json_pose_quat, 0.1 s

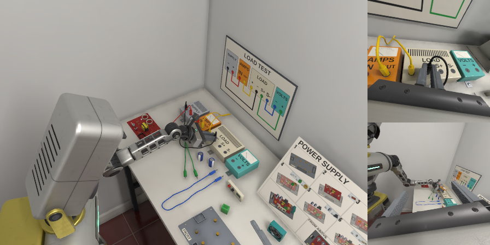R 424 -140 1271, -17 98 -7, 90 18 40, 110. L 571 463 924, 89 8 -46, 9 -100 0, 10. Base. Camera 253 -402 1961, 14 68 -72, 98 -20 0
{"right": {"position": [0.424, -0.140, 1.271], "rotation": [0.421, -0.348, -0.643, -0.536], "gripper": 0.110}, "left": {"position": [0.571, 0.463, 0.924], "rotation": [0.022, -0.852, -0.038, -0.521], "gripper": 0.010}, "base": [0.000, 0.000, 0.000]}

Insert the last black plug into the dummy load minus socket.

{"left": {"gripper": 0.021}}
